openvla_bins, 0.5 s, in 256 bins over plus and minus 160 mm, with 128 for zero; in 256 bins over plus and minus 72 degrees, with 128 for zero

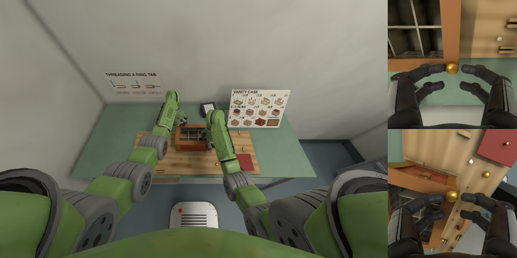R 88 91 830, -7 57 82, 34 78 -52, 29, tips 19 -22 131, 18 23 131, -18 22 131, -18 -22 131. L -111 -39 922, 0 51 86, -100 -2 2, 28, tips 19 22 130, 18 -22 131, -18 -22 130, -18 22 130. Base. Head 0 56. Camera 877, 0 -56 -83

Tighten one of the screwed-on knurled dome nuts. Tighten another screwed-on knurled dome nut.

139 136 125 128 70 42 37 128 133 128 128 124 128 128 124 128 128 132 128 116 135 125 128 70 41 38 128 124 128 128 133 128 128 131 128 128 124 128 128 128 128 128 128
